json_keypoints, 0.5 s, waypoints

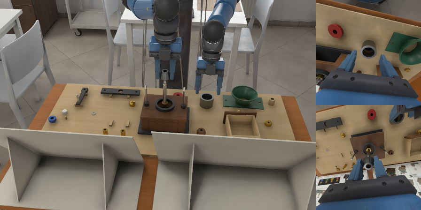R 526 -5 217, 0 -1 -100, 0 100 -1, 34. L 415 148 81, 20 0 -98, 0 100 0, 67. Base. Camera 1393 53 787, -78 -7 -63, -9 100 0
{"right": {"points": [525.5, -4.1, 337.0, 525.6, -31.9, 217.1, 525.8, 22.1, 216.8]}, "left": {"points": [391.2, 148.5, 198.7, 415.0, 191.7, 81.0, 414.8, 104.5, 81.2]}, "base": [0.0, 0.0, 0.000]}

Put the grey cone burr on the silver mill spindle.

{"right": {"points": [525.5, -4.5, 335.3, 525.4, -13.9, 215.2, 525.4, 6.4, 215.4]}, "left": {"points": [391.1, 147.8, 195.4, 415.1, 191.7, 77.9, 414.9, 104.5, 77.7]}, "base": [0.1, 0.1, 0.000]}
